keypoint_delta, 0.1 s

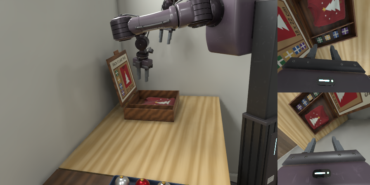R 152 183 1461, -17 98 4, -69 -15 71, 56. L -3 361 1259, -5 99 12, 75 12 -65, 45. Base. Camera 604, -3 33 94, 100 8 0

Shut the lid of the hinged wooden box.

R500500500 L504487505491500493496498498
